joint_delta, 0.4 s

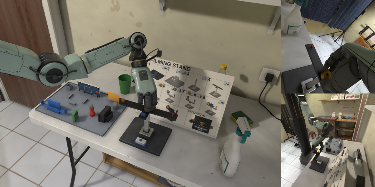R joints 29 49 51 -37 -107 97, 596 -429 201, 1 -1 -100, -71 -70 0, 21, tips 20 35 148, 31 75 150, 8 74 149, -13 52 67. Torso joints 673. Camera -86 -783 862, 68 39 -62, 51 -86 2

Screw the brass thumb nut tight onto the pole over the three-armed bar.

R505580340538487659485t502512497i499492498m500494497r500500500
